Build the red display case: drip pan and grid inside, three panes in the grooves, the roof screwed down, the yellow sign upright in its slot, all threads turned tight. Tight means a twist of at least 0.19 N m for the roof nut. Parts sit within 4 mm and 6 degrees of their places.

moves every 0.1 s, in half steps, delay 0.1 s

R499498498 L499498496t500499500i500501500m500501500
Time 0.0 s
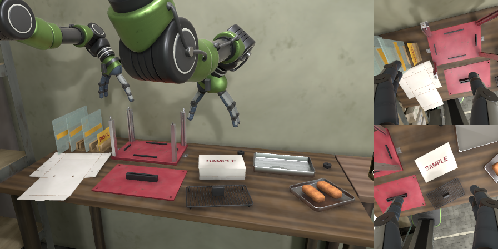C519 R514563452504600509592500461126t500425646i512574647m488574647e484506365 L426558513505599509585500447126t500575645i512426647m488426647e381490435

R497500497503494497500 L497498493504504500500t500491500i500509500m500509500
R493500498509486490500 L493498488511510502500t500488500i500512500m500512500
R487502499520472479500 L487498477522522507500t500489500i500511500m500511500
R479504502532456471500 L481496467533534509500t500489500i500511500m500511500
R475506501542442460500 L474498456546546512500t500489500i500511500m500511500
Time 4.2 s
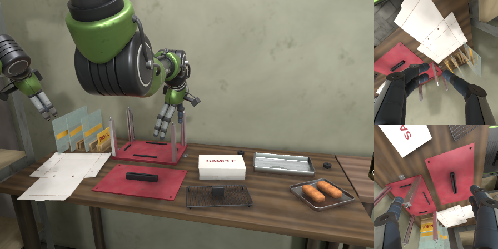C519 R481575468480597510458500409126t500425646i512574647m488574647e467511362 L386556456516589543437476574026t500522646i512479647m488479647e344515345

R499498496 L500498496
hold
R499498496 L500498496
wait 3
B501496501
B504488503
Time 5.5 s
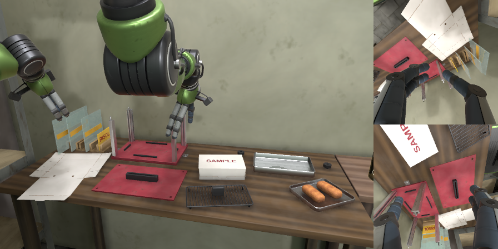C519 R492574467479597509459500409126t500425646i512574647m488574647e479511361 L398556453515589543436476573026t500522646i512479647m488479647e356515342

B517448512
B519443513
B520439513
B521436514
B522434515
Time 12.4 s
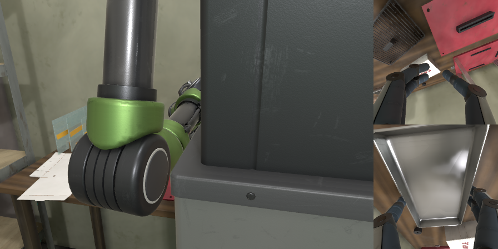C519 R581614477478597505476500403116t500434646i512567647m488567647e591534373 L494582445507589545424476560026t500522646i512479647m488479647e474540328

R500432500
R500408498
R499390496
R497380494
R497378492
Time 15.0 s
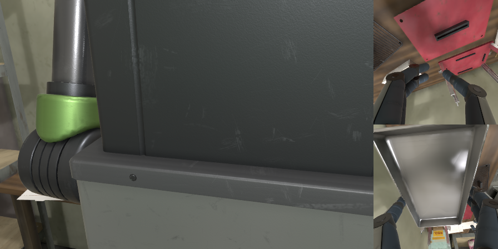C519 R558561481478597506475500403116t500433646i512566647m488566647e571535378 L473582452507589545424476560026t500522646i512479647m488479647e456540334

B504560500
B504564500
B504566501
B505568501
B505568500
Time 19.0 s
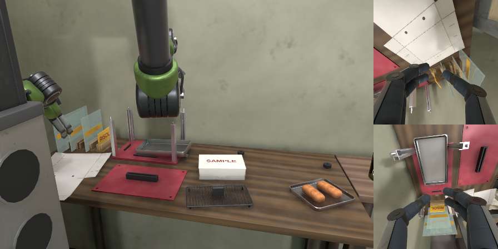C519 R467560510478597506475500403024t500482646i512522647m488524647e478535408 L383582481507589545424476560026t500522646i512479647m488479647e363540364

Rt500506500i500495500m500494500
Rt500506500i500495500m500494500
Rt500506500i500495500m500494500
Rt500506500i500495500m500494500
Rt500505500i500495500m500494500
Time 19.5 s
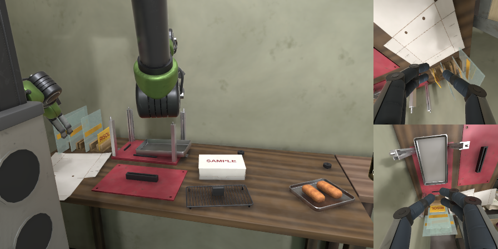C519 R467561510478597506475500403007t500491646i512515647m488516647e478535408 L383582481507589545424476560026t500522646i512479647m488479647e363540364

Rt500494500i500499500m500499500
Rt500483500i500509500m500509500
Rt500475500i500519500m500519500
Rt500472500i500525500m500525500
Rt500472499i500528499m500528499
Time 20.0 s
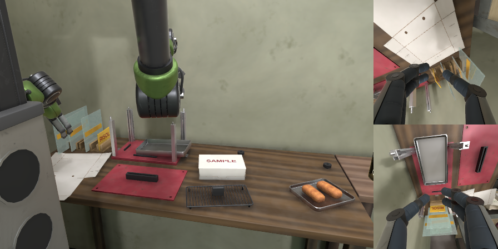C519 R467561510478597506475500403031t500475646i512523647m488523647e478535408 L383582481507589545424476560026t500522646i512479647m488479647e363540364

Rt500472499i500529499m500529499
Rt500472499i500529499m500529499
Rt500472500i500529500m500526500
Rt500479500i500517501m500521500
Ri500513500
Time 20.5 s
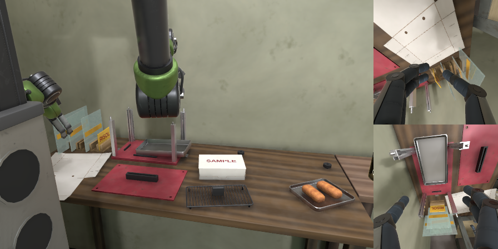C519 R467561510478597506475500403116t500433646i512566647m488565647e478535408 L383582481507589545424476560026t500522646i512479647m488479647e363540364

hold
hold
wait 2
B500503500
B500513499
B501525498
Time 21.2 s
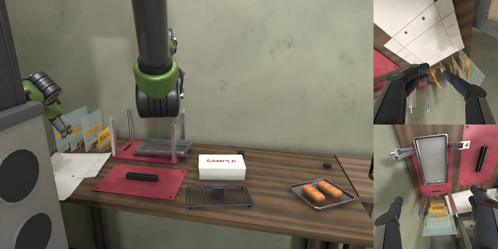C519 R467561510478597506475500403126t500425646i512575647m488574647e478535408 L382581481507589545424475560026t500522646i512479647m488479647e363540364

B501530498
B501523499
hold
hold
hold
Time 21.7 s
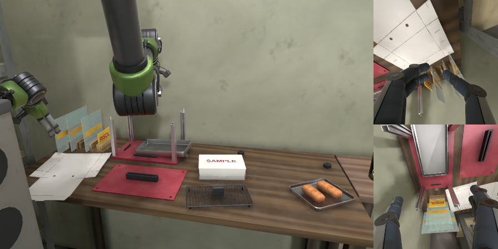C519 R454561513479598506475500403126t500425646i512575647m488574647e467535411 L370582485508589545424477560026t500522646i512479647m488479647e352540367

hold
hold
hold
hold
hold
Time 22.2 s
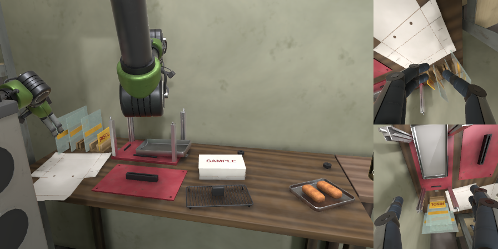C519 R458561512478597506475500403126t500425646i512575647m488574647e468535410 L373582484507589545424476560026t500522646i512479647m488479647e353540367

hold
hold
hold
hold
R504508497
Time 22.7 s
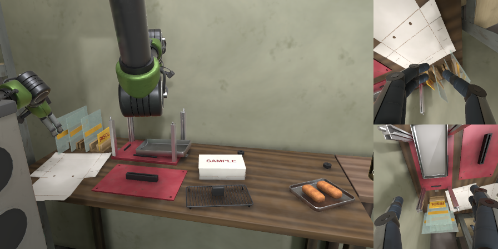C519 R458561512478597506475500403126t500425646i512575647m488574647e468535411 L373582484507589545424476560026t500522646i512479647m488479647e353540367

R511520496
R523542494500500498500
R535560492
R547578490499500496500
R552592487
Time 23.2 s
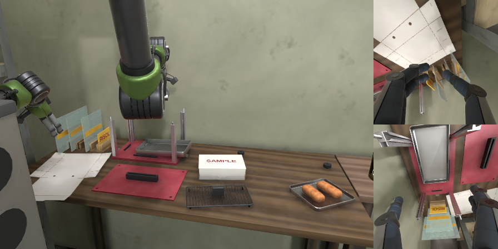C519 R463571512479598505475500403126t500425646i512575647m488574647e470536407 L373582484507589545424476560026t500522646i512479647m488479647e353540367

R551600487499500496500
R547604488
R533600490
R521588494500500498500
R509566496
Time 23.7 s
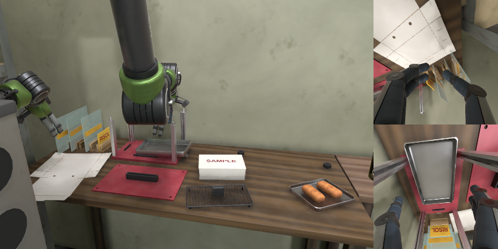C519 R472591510481598504475500403126t500425646i512574647m488574647e472538404 L373582484507589545424476560026t500522646i512479647m488479647e353540367

R504546497
R502524498
R500510498502500500500
hold
hold
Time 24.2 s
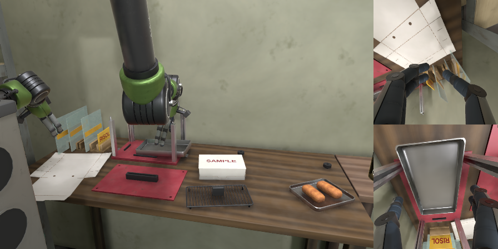C519 R472599510482598505475500403126t500425646i512574647m488574647e472538404 L373582484507589545424476560026t500522646i512479647m488479647e352540367

hold
hold
R498510500
R496524501
R494538501
R492542499
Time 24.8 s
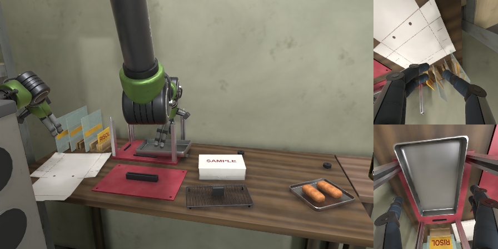C519 R472602510482598505475500403126t500425646i512574647m488574647e472538404 L373582484507589545424476560026t500522646i512479647m488479647e353540367

R492540499
R494534499t500504500i500495500m500496500
R496524499t500505500m500495500
hold
R498504498t500504499i500497499m500497499
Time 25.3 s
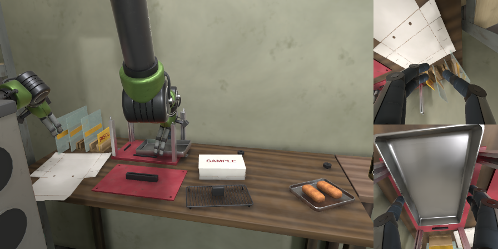C519 R471610510482598505475500403123t500429646i512570647m488569647e472537406 L373582484507589545424476560026t500522646i512479647m488479647e353540367

R500502498t500504499i500496499m500497499
Rt500503500m500496500
Rt500504502i500498501m500498501
Rt500512504i500492503m500492503
Rt500521504i500485504m500485504
Rt500523503i500482503m500482503
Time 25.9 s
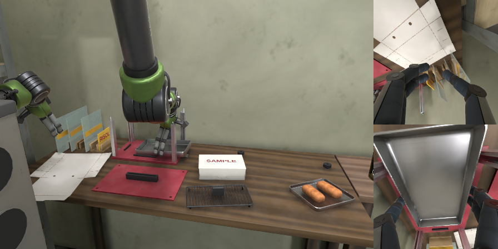C519 R471610510482598505475500403118t500432646i512568647m488568647e472537406 L373582484507589545424476560026t500522646i512479647m488479647e353540367

R500498498i500482503m500482503
R500488498i500481503m500481503
R496474499t500520503
R478462504
R457460510500498500500
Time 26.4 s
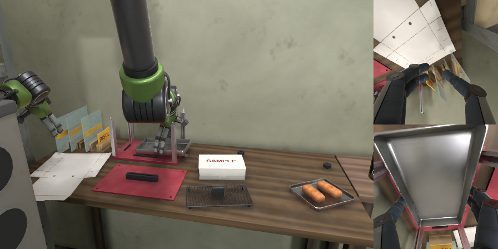C519 R470608510482598505475500403116t500434646i512567647m488567647e472537406 L373582484507589545424476560026t500522646i512479647m488479647e353540367

R435474513
R426494515
R441514512
R465522508
R486518502
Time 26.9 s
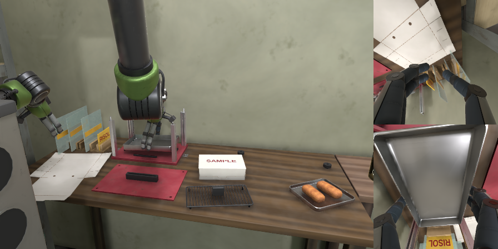C519 R457606513482598504476500403116t500434646i512567647m488567647e468536408 L373582484507589545424476560026t500522646i512479647m488479647e352540367

hold
hold
hold
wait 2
R502498498500500502500
hold
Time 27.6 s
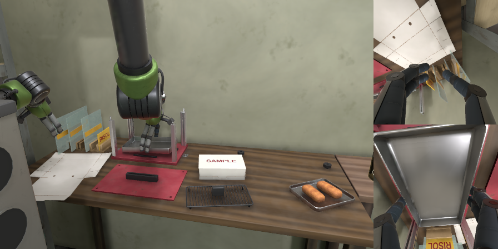C519 R456608514481598504476500403116t500434646i512567647m488567647e467536409 L373582484507589545424476560026t500522646i512479647m488479647e352540367

R502500498503500504500
R502500500503500504500
R502500500503502506500
R502502500
R502506498
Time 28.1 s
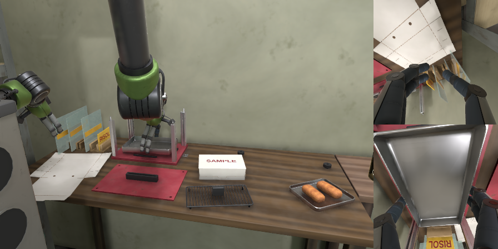C519 R457608514479598506475500403116t500434646i512567647m488567647e468536409 L373582484507589545424476560026t500522646i512479647m488479647e352540367

R502508498500500502500
R502510498
R500510498
R500510498
R500506498
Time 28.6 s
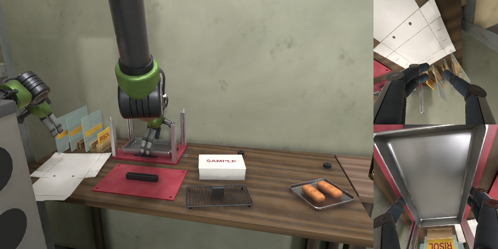C519 R457611514478597506475500403116t500434646i512567647m488567647e468536409 L373582484507589545424476560026t500522646i512479647m488479647e352540367

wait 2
Rt500515503i500486503m500486503
Rt500505501i500495501m500495501
Rt500499500i500501500m500501500
R502496498t500498500i500502500m500502500
R498484498t500497500i500503500m500503500
R496468499500502502500t500504501i500497501m500497501
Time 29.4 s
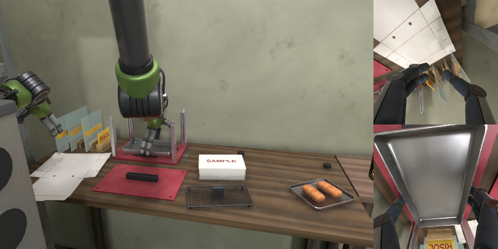C519 R457611514478597506475500403121t500431645i512569646m488569647e468535409 L373582484507589545424476560026t500522646i512479647m488479647e353540367

R498442498499508506500t500513502i500489502m500490502
R507422495498520514500t500522503i500483503m500483503
R534412486495542529500t500500499i500499499m500499499
R559414477493560542500t500502498i500496498m500496498
R579416474491572552500t500504498i500495498m500495498
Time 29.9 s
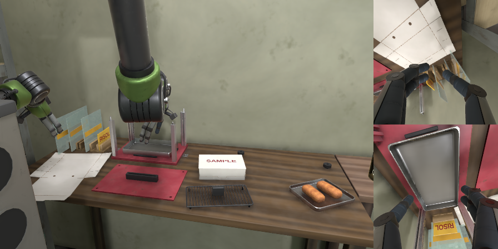C519 R459597513468594509460495408099t500443647i512559648m488560648e469537406 L372582484507589545424476560026t500522646i512479647m488479647e353540367

R584418471491576554500t500508499i500491499m500491499 L504498497
R588418470491578554500t500510500i500489500m500489500 L513500494500502500500
R588420468493578554500t500511500i500488500m500489500 L528502487500506498500
R588422468493578554500t500511500i500488500m500489500 L552504474499510496500
R590422468495578554500t500511500i500488500m500489500 L577504464497514496500
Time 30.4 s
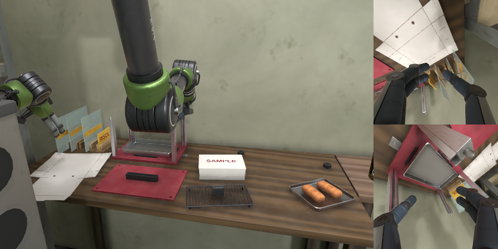C519 R479577506442574534422462450071t500456646i512544647m488545647e477541395 L377582482509589545426476563026t500522646i512479647m488479647e351540367

R593424465495580554500t500511500i500488500m500488500 L598506456497520494500
R597428463495580554500t500512500i500488500m500488500 L611508452497522494500
R600432458497580553500t500512500i500488500m500488500 L617510451495524495500
R601436452497578553500t500513500i500488500m500488500 L621510450495524495500
R602442447499578551500t500513500i500488500m500487500 L621510448495524493500
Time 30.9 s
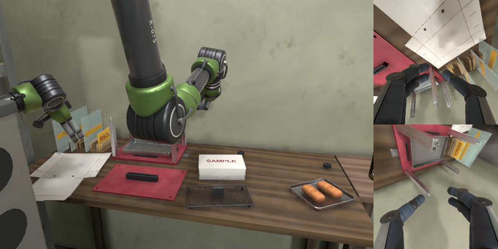C519 R501561499448551568429429499038t500473646i512527647m488529647e479543387 L401584472519590540436480574026t500522646i512479647m488479647e343541374

R601448441499578551500t500506500i500488500m500487500 L621510448495524493500
R600454436500578549500t500506500i500495500m500494500 L619510449495524493500
R599458430500578549500i500495500m500494500 L619508449495524495500
R596464422500578549500t500510497i500495498m500495498 L619508449493524495500
R591472417501578551500t500501500i500497500m500497500 L621510448493524495500
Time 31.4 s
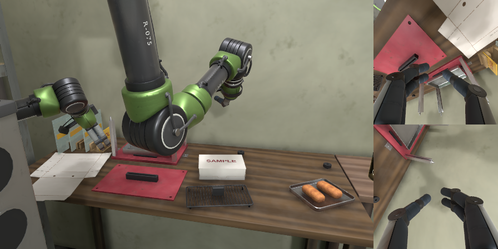C519 R522551487476538589466410529018t500483646i512517647m488517647e479544380 L425586462528590534448485584026t500522646i512479647m488479647e344543383

R588480409500578549500i500499500m500499500 L621510450493522495500
R583488404500576549500t500497501 L619508450493522495500
R575494397502576548500 L619508450493524495500
R566500393502576548500 L619508449493524497500
R557506388502574546500 L619508449493524497500
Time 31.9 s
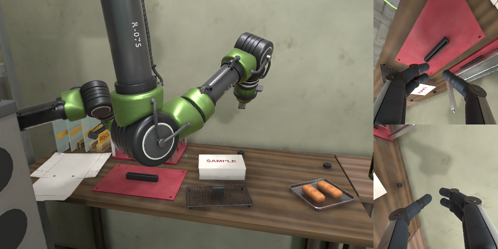C519 R543548464521536591526408531015t500484646i512515646m488515647e473545370 L455589450536590523465491593026t500522646i512479647m488479647e360545394

R549512386502574546500 L619508449493522497500
R538520382502572546500 L619508450493522497500
R525526380502572546500 L619508450493524497500
R513532378502572546500 L619508450493524497500
R505536379502572546500 L619508449493522497500
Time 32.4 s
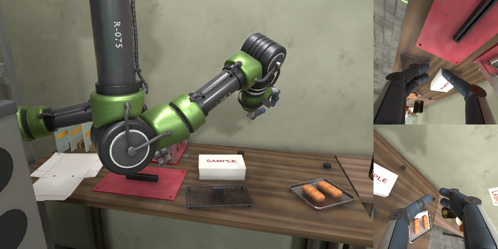C519 R552552440549547573564423506015t500484646i512515646m488515647e465545366 L480591440540591513479495598026t500522646i512479647m488479647e375544397

R495540379500572547500 L619508449493522497500
R489542382502570546500 L615510451493522497500
R487542391501564542500 L603524460496518499500
R485538403503556538500 L584538471498514498500
R487530425501544530500 L558544482
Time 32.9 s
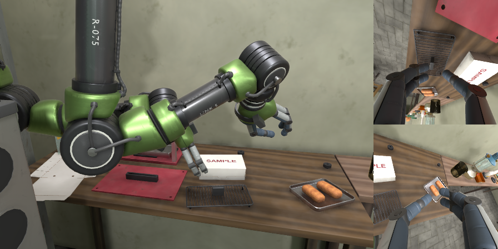C519 R551563412561567542579451464015t500484646i512515646m488515647e451543364 L507596429542591502496499600026t500522646i512479647m488479647e399538399

R489520447500532520500 L533538492
R493510471500518510500 L514524498
hold
hold
R498498498
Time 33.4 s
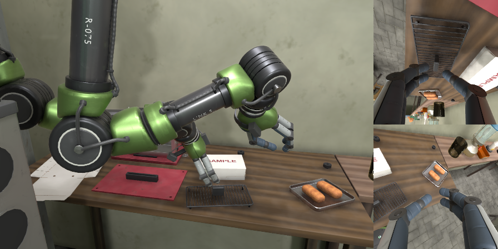C519 R550566405560573533577459452015t500484646i512515646m488515647e449543365 L512601428542591502497500600026t500522646i512479647m488479647e404535400

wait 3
L496498501
R496498501
L496498501
hold
hold
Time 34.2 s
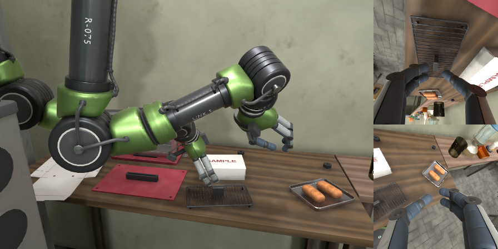C519 R550566405560573533577459452015t500484646i512515646m488515647e449543365 L511601429542591502497500600026t500522646i512479647m488479647e404536400

L502510500498500500500
L508524499
L514534500
R498498498 L516538499
L516538499
L514532498t500495500i500504500m500504500
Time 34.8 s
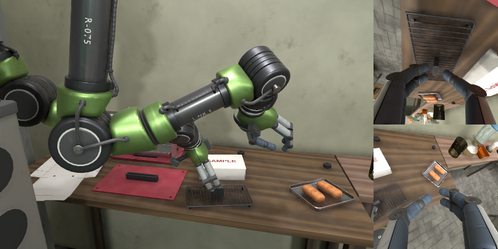C519 R550566405560573533577459452015t500484646i512515646m488515647e449543365 L514606429542591501497501600026t500522646i512479647m488479647e408533400

L508522499t500494500i500505500m500505500
Li500505500m500505500
L500504500t500494500i500505500m500505500
Lt500494500i500505500m500505500
Lt500494500i500505500m500505500
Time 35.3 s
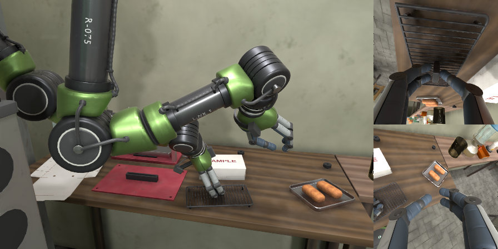C519 R550566405560573533577459452015t500484646i512515646m488515647e449543365 L516611429542591501497501600015t500516646i512484647m488484647e412531401

L498500498t500499500i500505500m500505500
Lt500496498i500503499m500503499
Lt500489495i500508497m500508497
Lt500481490i500512494m500512494
L498496498t500479490i500513494m500514494
L498484498i500513494
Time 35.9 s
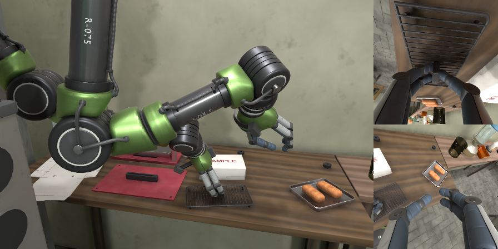C519 R550566405560573533577459452015t500484646i512515646m488515647e449543365 L516611429542591501497501600007t500512645i512488646m488488646e412531401

L498466498t500481491m500514494
L498438500t500484493i500512495m500513495
L493414505500502500500t500487494i500510496m500510495
L478402526500504500500t500486494i500511496m500512495
L462402551500506500500t500484492i500513495m500513494
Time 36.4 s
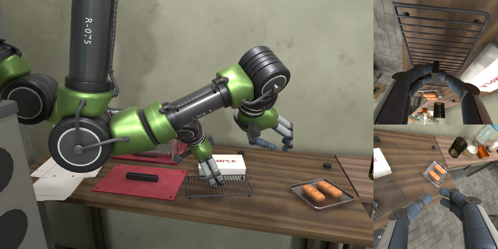C519 R550566405560573533577459452015t500484646i512515646m488515647e449543365 L515600429542591500498501600007t500511645i512488646m488488647e409533401

L446408573500508500500t500482491i500515494m500515493
L439414582500510500500
L436418586500510500500
L436420586498510500500
L436420586498508500500
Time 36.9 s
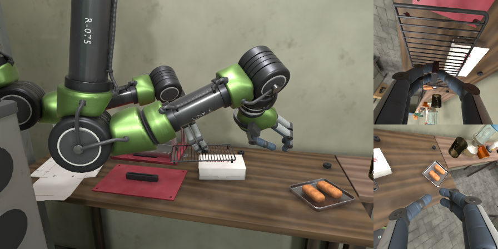C519 R550566405560573533577459452015t500484646i512515646m488515647e449543365 L504581446542591497504501600006t500511645i512488646m488488646e398538405

L434422587500508500500
L434426589500510500500
L431430593500510500500
L430440596500510500500
L426452600500510500500
